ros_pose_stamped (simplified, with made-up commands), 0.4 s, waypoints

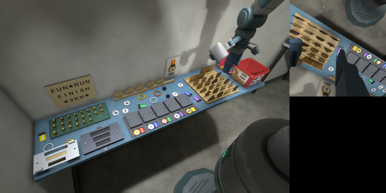R 387 -285 258, 0 1 -100, 5 100 1, 72. Base. Camera 195 440 733, 51 -46 -73, -67 -74 0
pose: {position: {x: 0.3866, y: -0.2845, z: 0.2580}, orientation: {x: 0.024, y: 1.000, z: 0.004, w: 0.000}}
gripper: {position: 0.0720}
base: {forward: 0.0000, left: 0.0000, turn_left: 0.000}

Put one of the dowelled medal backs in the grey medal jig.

pose: {position: {x: 0.4169, y: -0.1992, z: 0.2114}, orientation: {x: 0.264, y: 0.964, z: 0.029, w: 0.023}}
